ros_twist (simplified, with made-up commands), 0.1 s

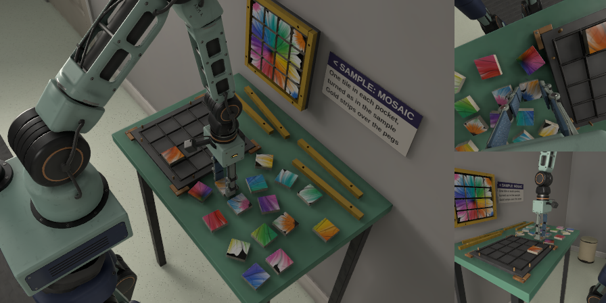R 400 -5 28, 1 0 -100, 10 99 0, 46. Base. Camera -58 -628 1035, 39 53 -75, 80 -60 0

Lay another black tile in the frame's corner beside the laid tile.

twist: {linear: {x: -0.004, y: 0.003, z: 0.047}, angular: {x: -0.01, y: 0.00, z: -0.04}}
gripper: {position: 0.037}
cmd_vel: {linear: {x: 0.000, y: 0.000}, angular: {z: 0.00}}
